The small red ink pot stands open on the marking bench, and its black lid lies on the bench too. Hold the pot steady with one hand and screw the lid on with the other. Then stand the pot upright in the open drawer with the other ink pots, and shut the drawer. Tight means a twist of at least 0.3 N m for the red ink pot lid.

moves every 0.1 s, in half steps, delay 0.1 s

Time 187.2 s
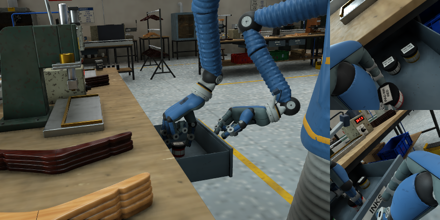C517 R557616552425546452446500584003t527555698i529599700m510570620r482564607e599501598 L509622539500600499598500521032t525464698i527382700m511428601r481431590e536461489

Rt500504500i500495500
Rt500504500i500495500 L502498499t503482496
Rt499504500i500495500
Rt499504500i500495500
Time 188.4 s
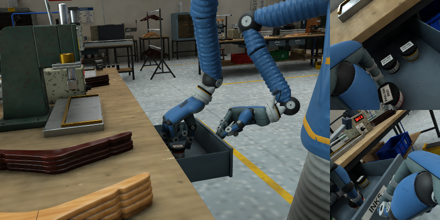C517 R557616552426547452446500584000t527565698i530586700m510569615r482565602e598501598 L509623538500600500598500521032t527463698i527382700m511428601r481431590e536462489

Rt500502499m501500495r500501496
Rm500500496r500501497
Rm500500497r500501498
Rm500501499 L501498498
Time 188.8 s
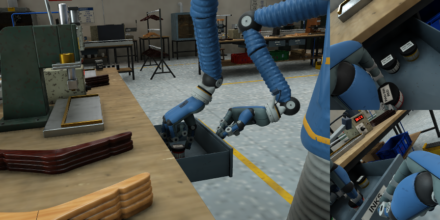C517 R557616552426547452446500584000t526565698i530587700m511570610r482566598e598501598 L509623538500600500598500521032t527463698i527382700m511428601r481431590e536462489

L501500498
L501504498
L501506498
Ri500498499 L501508498
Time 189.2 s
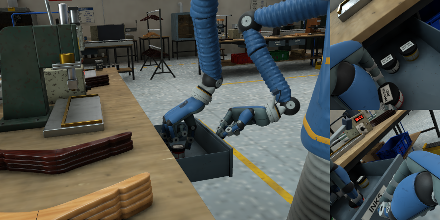C517 R557616551426547452446500584000t526565698i530587700m511571610r482566597e598501598 L509624538500600499598500521032t527463698i527382700m511428601r481431590e536463489

L501508498
L501508498t500483497
Rt500502499 L501508498
Ri501498500 L501496498
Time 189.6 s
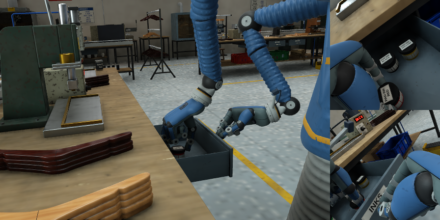C517 R557616551426547452446500584000t526565697i530587700m511571610r482566597e598501598 L509625539500600499598500521032t526463698i527382700m511428601r481431590e536464489

hold
hold
hold
hold
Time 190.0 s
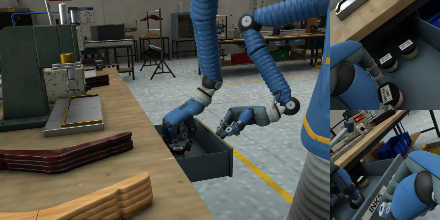C517 R557616551426547452446500584000t526565697i531587700m511571610r482566597e598501598 L509625539500600500598500521032t526464698i527382700m511428601r481431590e536464489

hold
Ri500497499 Li502517497
Lt501492499i501508499
Lt500501500i500499500
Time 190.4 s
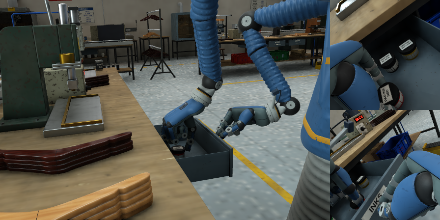C517 R557616551426547452446500584000t526564697i531587700m511571610r482566597e598501598 L509625539500600500598500521033t526464698i526382700m511428601r481431590e536464489

L502498499t500502500i500498500
Lt500503500i500497500
Lt500503500i500497500
Lt500510500i500492500m500501505r500502505
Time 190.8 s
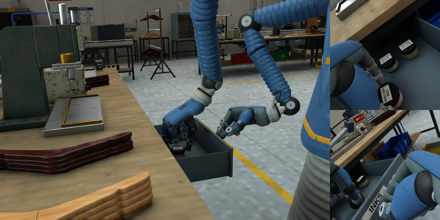C517 R557616551426547452446500584000t526564697i531587700m511571610r482566597e598501598 L509625539500600500598500521037t526466698i526379700m511428601r481431590e536464490

Li500494500m500501509r500502508
Lt501507500i500498500m500501509r501502508
Lm500500510r501501509
Lm499500509r501502507
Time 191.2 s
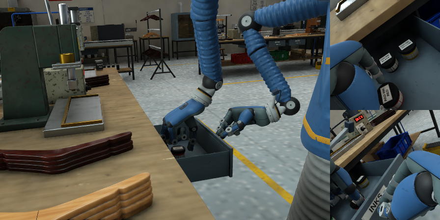C517 R557616551426547452446500584000t526564697i531587700m511571610r482566597e598501598 L509625539500600500598500521048t526476698i526374700m511429612r482434600e536464490

Lm499501507r500502506
Lm500501504r500501503
Lm500500502
Lr500500501
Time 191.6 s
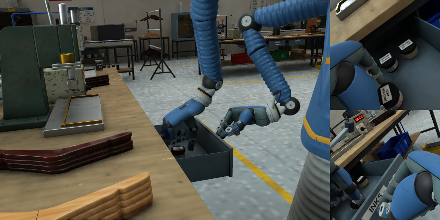C517 R557616551426547452446500584000t526564697i531587700m511571610r482566597e598501598 L509625539500600500598500521048t527476698i526374700m511430619r482436606e536464490

hold
Ri500498499
hold
L501496496
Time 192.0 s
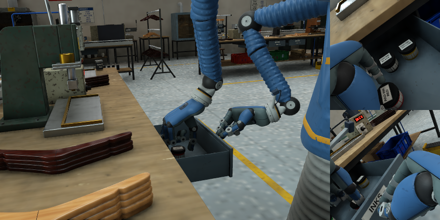C517 R557616551426547452446500584000t526564697i530587700m511571610r482566597e598501598 L509625539500600500598500521048t527476698i526374700m510430619r482436606e536464490

L501482496
L501460496
L501428498
L501402498e498428477
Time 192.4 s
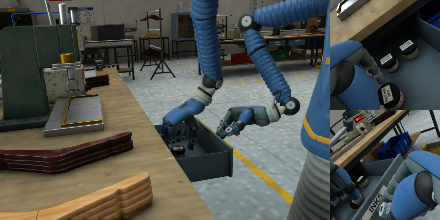C517 R557616551426547452446500584000t526564697i530587700m511571610r482566597e598501598 L509621538500600500598500521048t527476698i526374700m510430619r482436606e536460489

R493496496 L501380498e499412468
R481496494 L501368496e499404460
R469496491 L501362488e501398452
R465498490 L501364475e503396445
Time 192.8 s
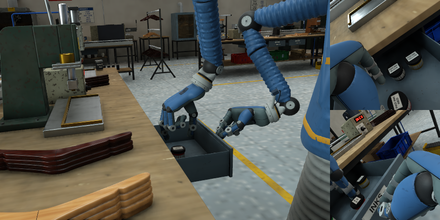C517 R555616551425547452446500584000t526564697i530587700m511571610r482566597e598500598 L509601538499600500598501521048t527476698i526374700m510430619r482436606e537444483

R462498489 L504374451e500398434
R454496487 L506386427e499400425
R435496481 L509404403e495410415
R415496476 L510422386e492420412
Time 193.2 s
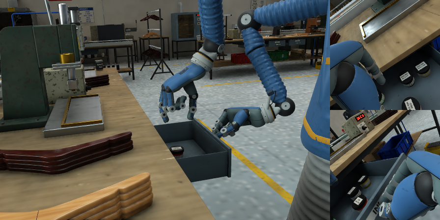C517 R549617550426547452446500584000t526564697i530586699m511571610r482566597e596499596 L509584531499600500598501521048t527476698i526374700m510430619r482436606e538426472

R400496473i500499500 L508440377e490434412
R390496470t500502499 L510452380e491444416
R386494469 L508462392
R384494469 L509468411
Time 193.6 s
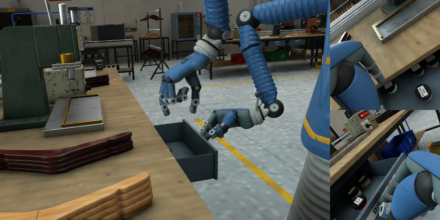C517 R534617546426546452446500584000t526564697i530586700m511571610r482566597e593496591 L511575513499600501598500521048t527476698i526374700m510430619r482436606e537415458

R384494469 L508478438
R384494469
R386494469
R386494469 L501496496
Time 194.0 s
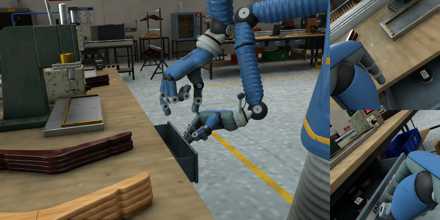C517 R515617541426546452446500584000t526564697i530586700m511571610r482566597e590494585 L512572504500600501598500521048t527476698i526374700m510430619r482436606e538412453

R389496472 L501496498498500499500
R396496472
R411496476
R426494481
